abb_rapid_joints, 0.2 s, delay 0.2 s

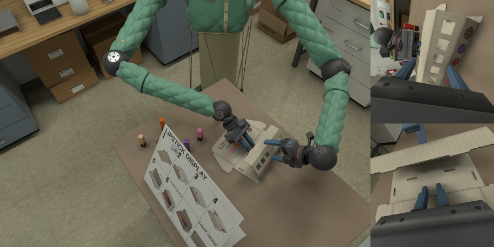R joints 76 21 -98 96 -131 33 35, 801 202 868, 39 65 -65, 86 -51 0, 22. L joints 54 38 -45 70 113 -104 -1, 845 278 930, -42 -71 -57, 30 48 -82, 78. Torso joints 697. Base. Camera 1461 97 1931, -58 -15 -80, -14 99 -8
T_ROB_R: MoveAbsJ [76.3,21.1,-98.4,96.2,-131.2,33.0,34.6], vmax, fine, tool0;
T_ROB_R: g_MoveTo 21.6;
T_ROB_L: MoveAbsJ [53.8,37.9,-44.9,70.2,112.7,-104.2,-0.8], vmax, fine, tool0;
T_ROB_L: g_MoveTo 77.5;
Set_torso [696.9];
Set_base [0.0,0.0,0.0];

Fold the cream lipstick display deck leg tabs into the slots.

T_ROB_R: MoveAbsJ [76.2,20.6,-99.3,95.4,-130.2,33.4,34.1], vmax, fine, tool0;
T_ROB_L: MoveAbsJ [54.7,39.1,-47.3,73.8,105.7,-101.8,-0.3], vmax, fine, tool0;
T_ROB_L: g_MoveTo 67.7;
Set_torso [695.5];
Set_base [0.1,0.1,0.0];
